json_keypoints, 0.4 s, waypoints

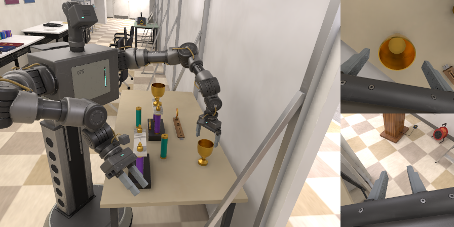R 616 -286 269, 82 -4 -57, 11 -97 22, 40. L 624 269 151, 0 0 -100, -95 32 0, 110. Base. Camera 930 -713 786, -42 79 -45, 86 50 7
{"right": {"points": [517.4, -282.0, 337.1, 612.7, -257.2, 262.1, 619.2, -315.8, 275.3]}, "left": {"points": [624.2, 268.3, 271.1, 562.5, 289.5, 151.2, 685.6, 247.5, 151.0]}, "base": [0.0, 0.0, 0.000]}

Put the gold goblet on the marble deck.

{"right": {"points": [517.1, -282.2, 337.1, 612.4, -257.4, 262.2, 618.9, -316.0, 275.4]}, "left": {"points": [623.8, 267.8, 254.9, 562.2, 289.0, 135.0, 685.2, 246.8, 134.9]}}
